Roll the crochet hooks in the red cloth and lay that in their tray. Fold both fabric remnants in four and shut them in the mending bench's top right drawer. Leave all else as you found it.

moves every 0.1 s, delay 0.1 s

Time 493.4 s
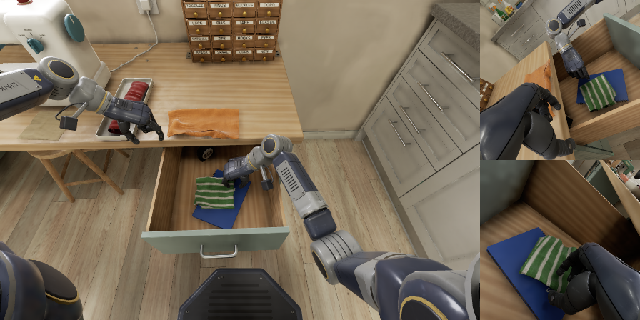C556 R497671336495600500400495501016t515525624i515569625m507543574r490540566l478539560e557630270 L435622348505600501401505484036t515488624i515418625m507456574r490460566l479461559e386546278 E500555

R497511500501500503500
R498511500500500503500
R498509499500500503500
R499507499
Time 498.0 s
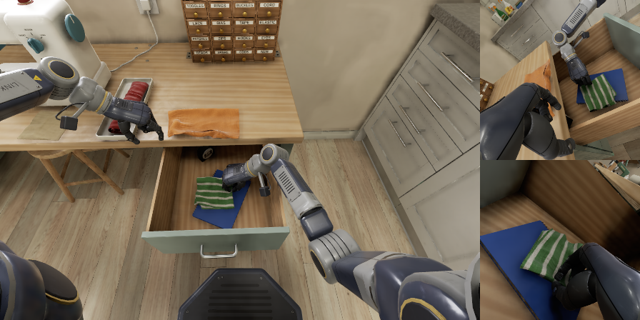C555 R493677338489599501401489500000t516539621i517555623m507544567r490540560l479539554e554625271 L434617349505600501402505483036t515488624i515418625m507456574r490460566l479461559e385541278 E500555

Rt500498501i500501501m500500499r500500499l500500499
Rt500496501i499504501m500500502r500500502l500500502
Rt500495502i499506502m499500507r500499504l500499503
Rt500495502l500499503
R501503498m500500506r499501504l500500505
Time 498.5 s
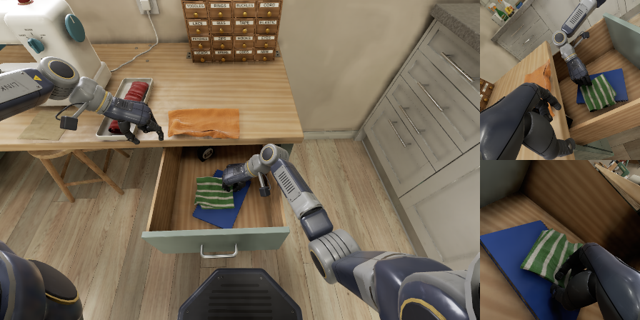C555 R493677338489599501401489500003t515534624i516560625m506543570r491540561l479539555e554625271 L434617349505600501402505483036t515488624i515418625m507456574r490460566l479461559e385541278 E500555

Rm500500502r499501504
Rm500500502
Rt500499500r500500502
hold
Ri499500500
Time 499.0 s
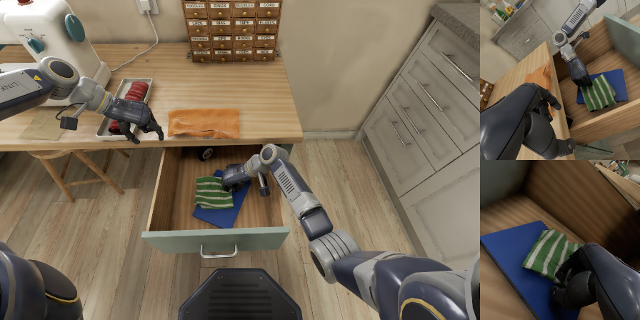C555 R493677338489599500401489500005t515533624i515561626m506543574r490540566l478539560e554625272 L434617349505600501402505483036t515488624i515418625m507456574r490460566l479461559e385541278 E500555

Rt500499501
Ri500498499
R501502499t501505499i501493498m500500499r500500499l501500499
R501502499t501512496i502487496m500500497r500500497l501500497
R501501499t502519493i503482493
Rm500500497r500500497
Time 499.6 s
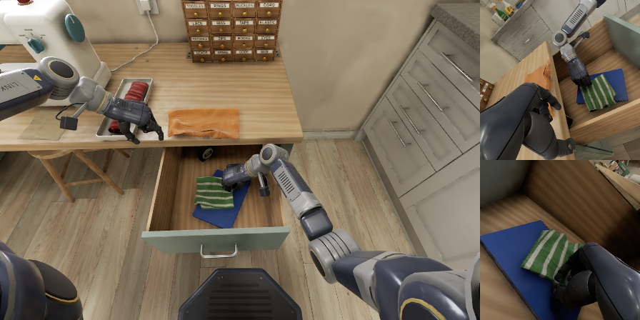C556 R495682338489599501401489500000t515538623i516554624m506543572r490540564l479540558e556630271 L435622349505600501401505484036t515488624i515418625m507456574r490460566l479461559e387546278 E500555

Rm500500497r500500497l501500498
Rm500500497l501500498
R501502499i503486494m500500497r500500497l500500498
Rt502514495i503485494m500500497l500500498
R502503498m500500497r500501497l500500498
Rm500500497l500501498
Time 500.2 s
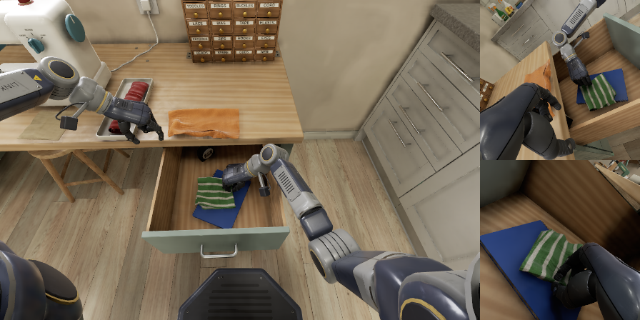C555 R493677339489599501401489500000t516539623i518554624m506544568r490540560l479540554e554625272 L434617349505600501402505483036t515488624i515418625m507456574r490460566l479461559e385541278 E500555

R502503498i501486494m500500497r500501498l500501498
Rt501512496i501487495r500501498
Ri501489496m500501498l500501499
Rt501515495i502485494r500501499
Rt502516494i502484493m500501499r499501499l500501499
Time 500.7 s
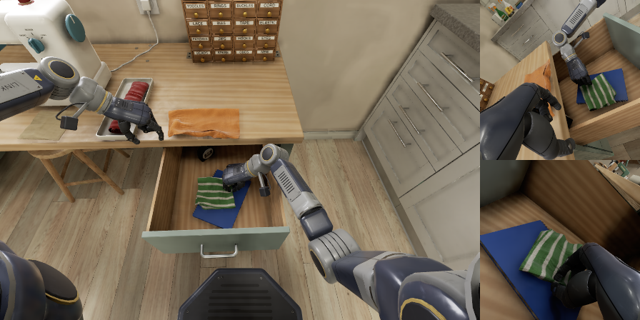C555 R493677339489599501401489500000t516538623i518554624m506544563r490542557l478541551e554625272 L434617349505600501402505483036t515488624i515418625m507456574r490460566l479461559e385541279 E500555

hold
hold
Rt501516494r500501500
hold
R502502498
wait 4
R501500498500500499500
R500498498500500498500
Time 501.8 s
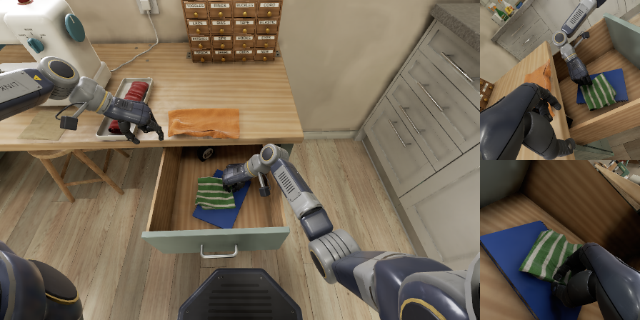C555 R493677338489599500401489500000t516539623i518554624m506545563r490543556l478542551e554625271 L434617349505600501402505483036t515488624i515418625m507456574r490460566l479461559e385541278 E500555

R499496499500500497500
R499493500500500497500 L500499499
R498491499500500497500
R498489499500500497500
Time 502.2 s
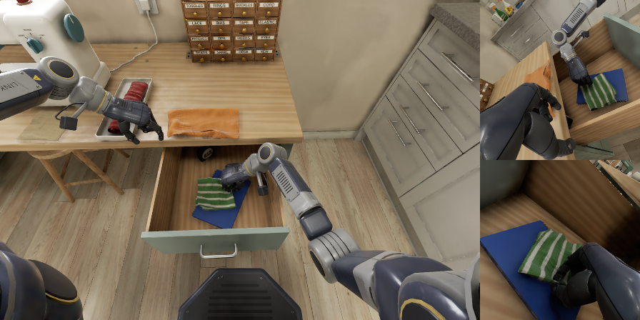C556 R494680337493600500400493501000t516539623i518554624m506545563r490543556l478542551e555629271 L435622348505600501401505484036t515488624i515418625m507456574r490460566l479461559e386546278 E500555

R499489499500500497500
R500488499500500497500
R500487499500500498500
R501484500500500499500
